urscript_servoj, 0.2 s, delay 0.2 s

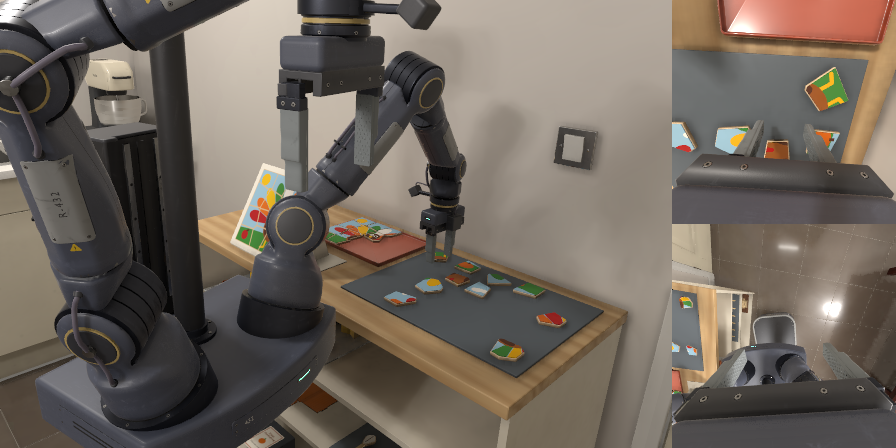R joints -24 11 16 67 -20 115 34, 354 -129 453, 0 0 -100, 0 -100 0, 110. L joints 28 27 -58 98 25 48 71, 188 607 53, 0 1 -100, 29 96 0, 57. Torso joints 535. Base. Camera 644 -571 587, -51 79 -35, 84 55 2
servoj([-0.4238, 0.1924, 0.2879, 1.1684, -0.3500, 2.0018, 0.6000]) # right
rq_move(0) # right
servoj([0.4823, 0.4752, -1.0085, 1.7133, 0.4405, 0.8371, 1.2410]) # left
rq_move(124) # left
set_torso([0.535])
set_base([0.000, 0.000, 0.0000])

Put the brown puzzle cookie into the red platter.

servoj([-0.4232, 0.1906, 0.2878, 1.1707, -0.3486, 2.0007, 0.6002]) # right
servoj([0.3690, 0.5381, -0.9980, 1.7308, 0.4579, 0.7927, 1.3774]) # left
set_base([0.000, 0.000, -0.0001])
